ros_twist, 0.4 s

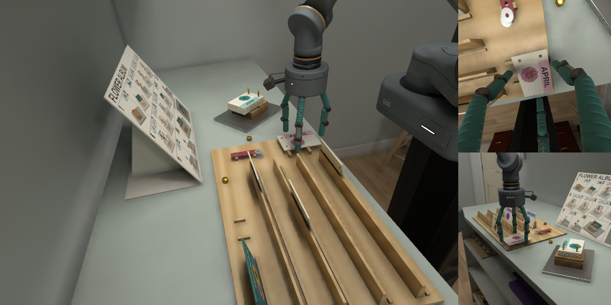R 334 -101 36, 0 -1 -100, 48 -88 1, 99. Camera 606 514 461, -9 -81 -58, -98 17 -9

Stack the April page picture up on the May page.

twist: {linear: {x: 0.005, y: -0.001, z: -0.020}, angular: {x: 0.00, y: 0.01, z: 0.00}}
gripper: {position: 0.095}
